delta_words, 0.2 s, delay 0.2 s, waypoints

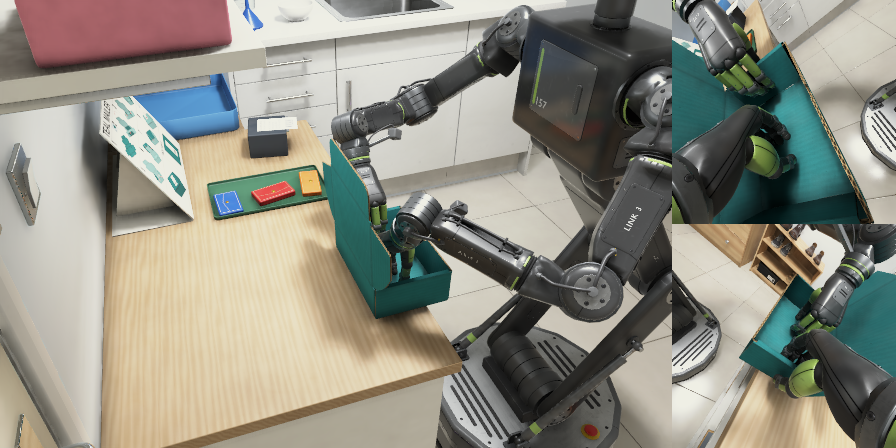R 61 746 1029, 0 100 2, 32 2 -95, 26, tips 15 34 124, 21 75 126, 4 76 126, -12 73 122, -28 67 110. L 104 769 880, 4 99 -9, 45 -10 -89, 24, tips 15 -28 124, 21 -67 126, 5 -66 125, -13 -66 121, -27 -69 109. Base. Camera 1589, -2 59 81, 100 3 0

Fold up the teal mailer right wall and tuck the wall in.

R left 2 up 8 away 2 tipaway 0 close 5t500503500i500498500m500499500r499498499l501500500 L right 4 down 16 near 3 tipnear 2 tipright 1 open 7t500500500i500485501m499499501l500499500 B500500500
